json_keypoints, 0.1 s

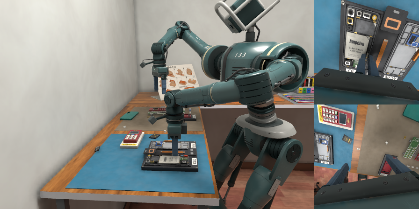R 362 -263 210, 1 0 -100, 0 -100 0, 110. L 437 112 37, 1 0 -100, -43 -90 0, 9. Base. Camera 756 898 429, -30 -92 -23, -95 32 -4
{"right": {"points": [361.5, -263.0, 330.4, 362.5, -197.6, 210.7, 362.3, -327.6, 210.2]}, "left": {"points": [435.7, 112.5, 156.5, 430.3, 99.3, 36.5, 442.8, 125.7, 36.6]}, "base": [0.0, 0.0, 0.000]}

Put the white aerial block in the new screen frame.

{"left": {"points": [435.6, 112.5, 154.7, 430.2, 99.0, 34.6, 442.8, 125.8, 34.7]}, "base": [0.0, 0.1, 0.000]}
